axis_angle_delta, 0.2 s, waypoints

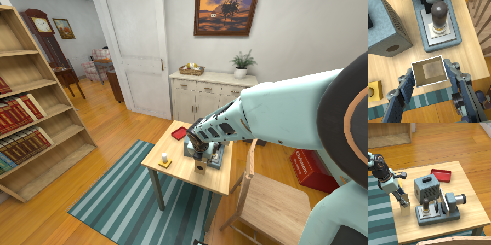R 400 243 133, 38 1 -93, 1 -100 0, 58. Camera 0 169 644, 74 32 -59, 39 -92 0

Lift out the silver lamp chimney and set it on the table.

position: 0.1 0.0 -1.6; rotation: -0.35 -0.74 0.57 0.1; gripper: 5.2
